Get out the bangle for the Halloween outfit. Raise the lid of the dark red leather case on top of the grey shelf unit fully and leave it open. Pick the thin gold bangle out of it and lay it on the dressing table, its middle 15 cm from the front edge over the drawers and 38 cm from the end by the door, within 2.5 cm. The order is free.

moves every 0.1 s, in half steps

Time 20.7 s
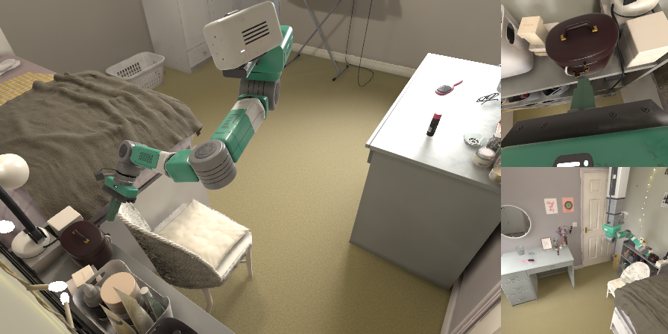C542 R374705417459572444419500558000e468639406

hold
R495508494505500496500
R486514488510500492500e493498503
R480520484515500489500e487498505
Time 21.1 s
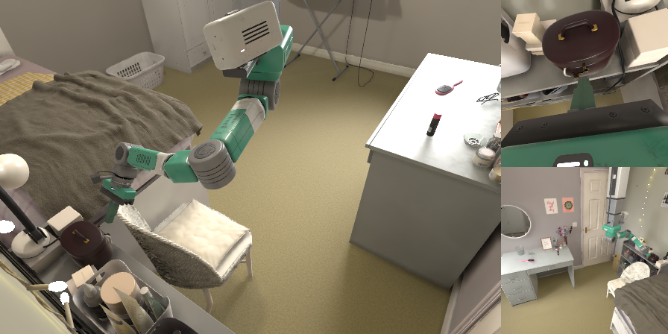C542 R372707416462576447419500559000e467639406

R478520482516500487500
R481518482514500490500
R483512483510500492500
R487506486
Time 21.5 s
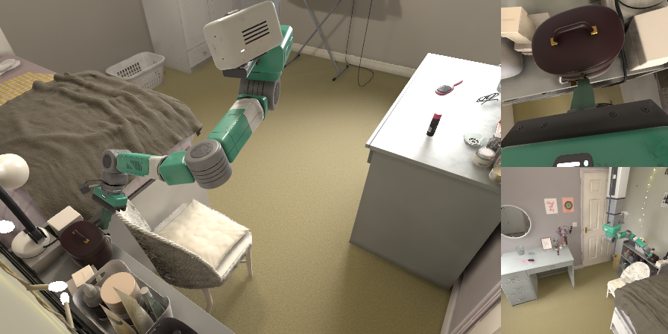C542 R368710412468583454419501558000e465639407

R492500490
R496492492498500503500
R496482495493500507500
R495468494485500511500
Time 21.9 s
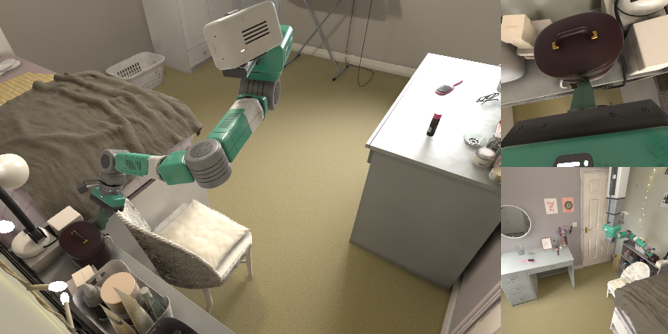C542 R367708411465580452419500558000e465639407

R492456490481500514500
R490446483482500512500
R486444478486500510500
R480442472490500508500
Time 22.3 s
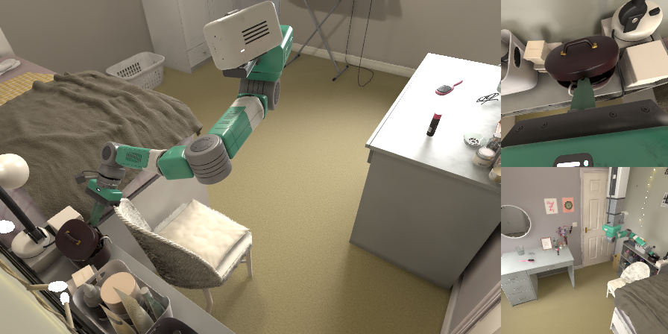C542 R365699408460572444419500558000e465635407

R475440466
R470444460e492468504
R466454455501500498500e488472506
R464466451504500498500e482482509
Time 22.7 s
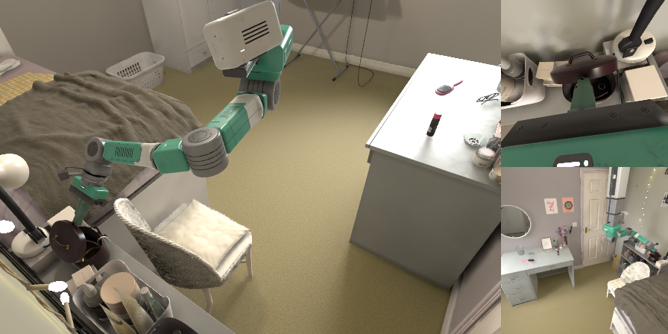C542 R359688400459571443419500558000e464629407

R463474445505500496500
R465482452505500496500
R471490461505502496500
R479496471
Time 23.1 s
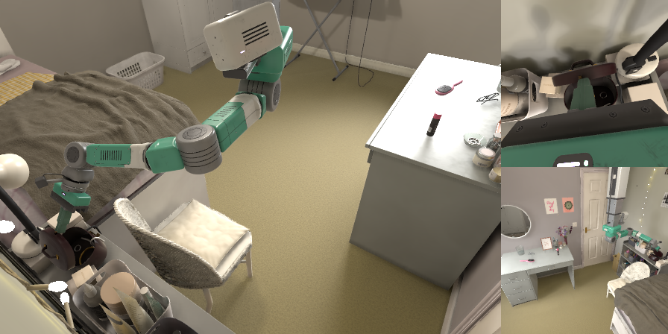C542 R352685391461574446419500559000e460629409

R484500477503500499500
R486502481
R491502484501500498500
R499502497
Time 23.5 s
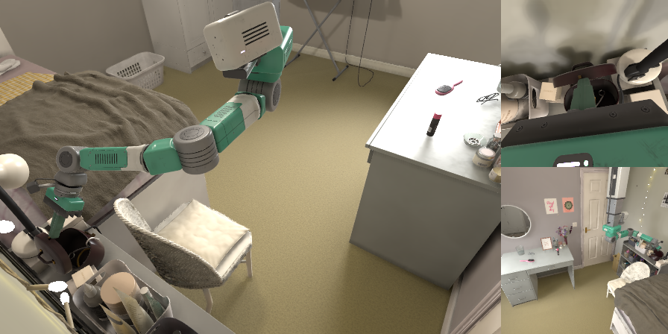C542 R350685387461575446419500559000e458630410

R511504515501500498516
R526510537503500499500
R537520555505500496500e525496488
R548534565509500494500e522500489
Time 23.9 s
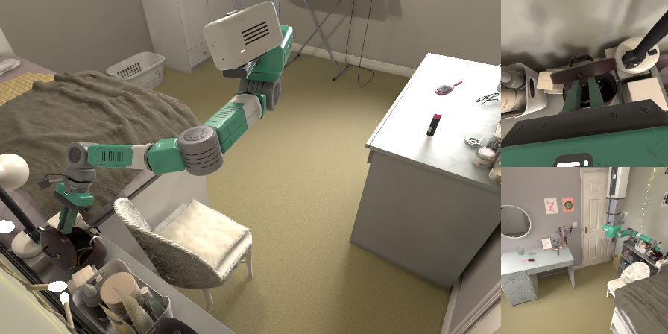C542 R354686393462576448419500559016e461629409

R548544567514500490500e518506491
R542544556514500490500
R529530539510500492500
R515518520
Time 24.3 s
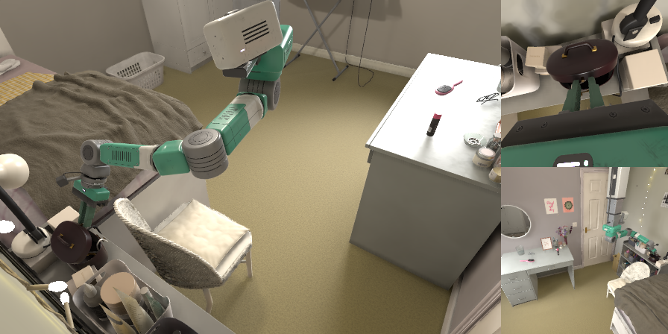C542 R363694405467582454419500559016e464631407

R506508509
hold
hold
hold
R499500497500500500484
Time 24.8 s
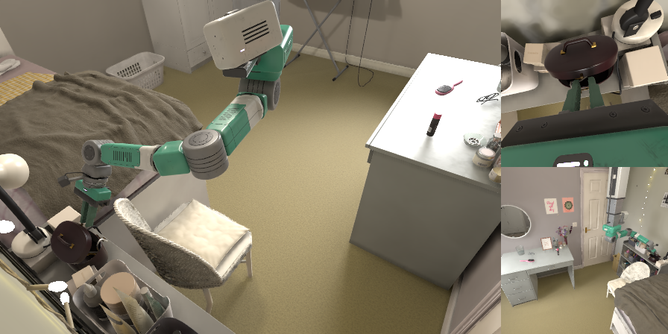C542 R363695405467583454419500559016e464631407

R499502497496500502500
R497504498490500508500
R497506498484500513500
R498504496478500514500
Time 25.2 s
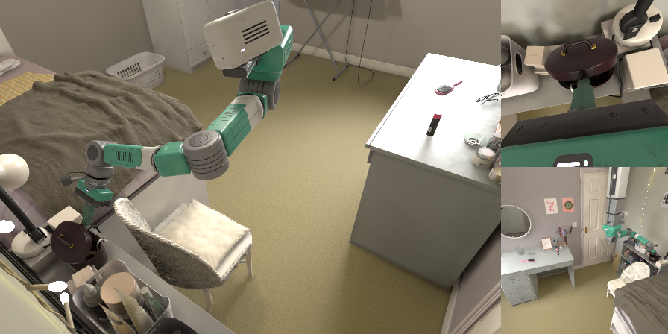C542 R363695405463578450419500559000e464632407

R499504494477500516500
R498504496477500516500
R498506496481500514500
R497504498487500508500
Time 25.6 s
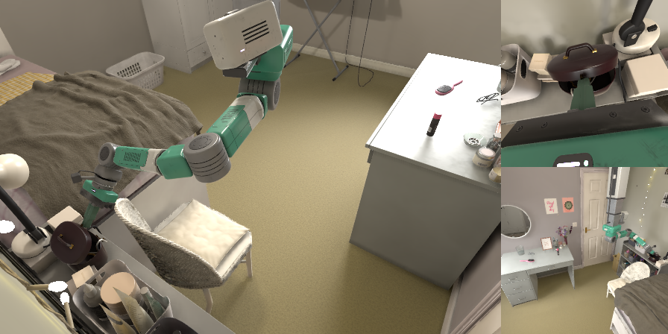C542 R362696404456566439419500559000e465634407

R497502498494500505500
hold
hold
hold
R502500501
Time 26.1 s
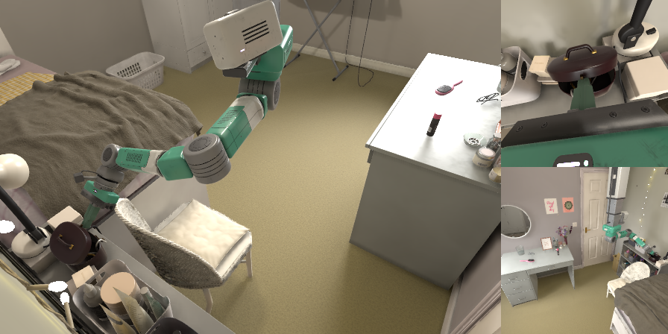C542 R362696404454563437419500559000e465635407

R503500502
R504504505
R504508505
R502510504
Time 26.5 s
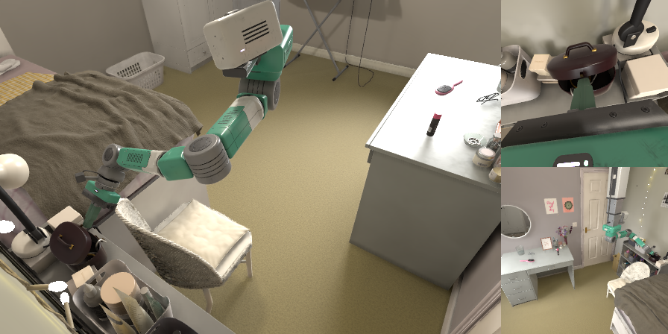C542 R363697405454563437419500559000e465635407

R502508504
hold
hold
hold
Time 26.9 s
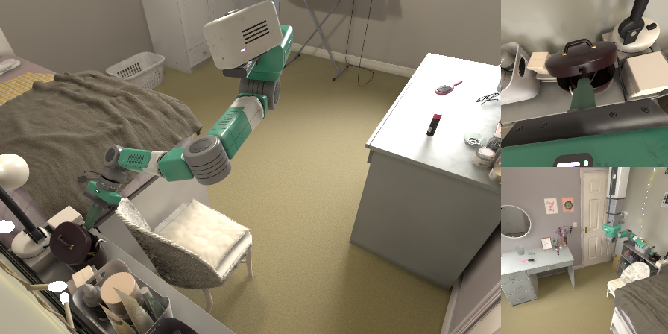C542 R363698405454563437419500559000e465636407

R496504492e493496503
R491508484
R490508483501502498500
R492504487
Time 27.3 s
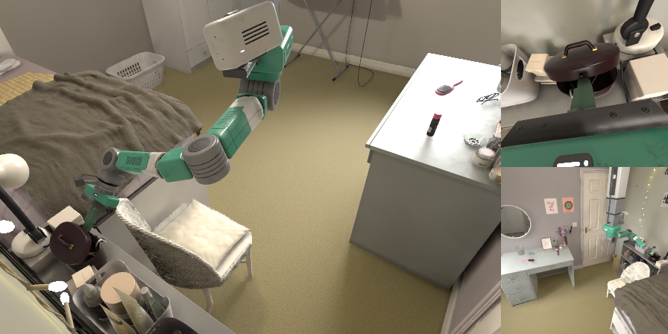C542 R362699403454563437419500559000e464636407

R494498491503502499500
R494490491504500498500
R494480488505500496500
R490472486505500496500
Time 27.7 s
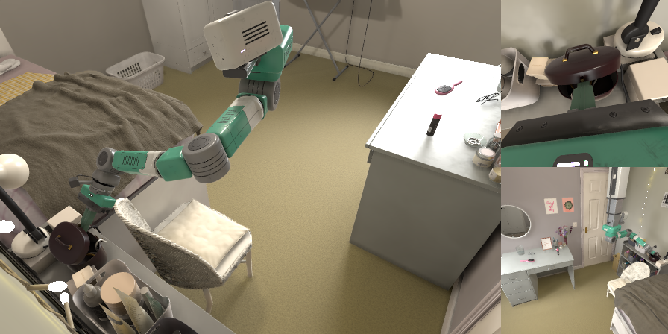C542 R360698401455565439420500559000e464634407

R489472485505500496500
R485472483505500496500
R485474480506500495500
R485476480506500495500
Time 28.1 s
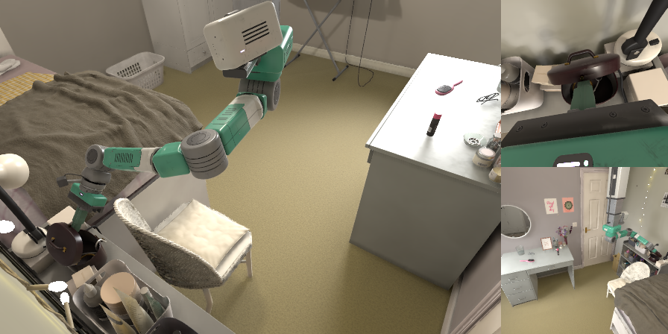C542 R358692398457569442420500559000e463631408

R486480481507500497500
R487484484504500498500
R492490487
hold
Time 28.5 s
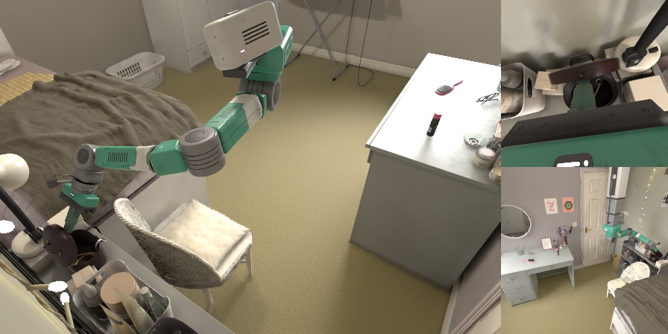C542 R355689394459572444420500560000e462630408

hold
hold
hold
R493496493503500499500
R487492484504500498500
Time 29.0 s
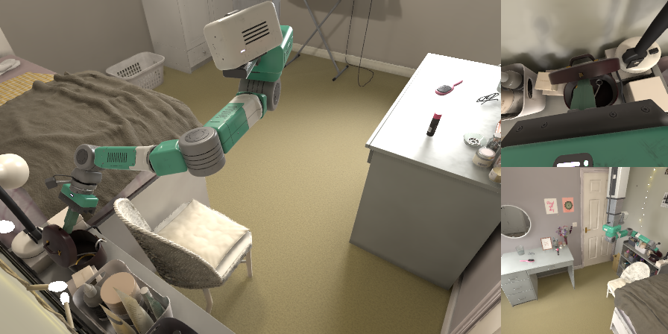C542 R354689393459572444420500559000e462630408

R479488474504500498500
R477488470504500498500
R477492470504500498500
R479494471504500498500e482498509
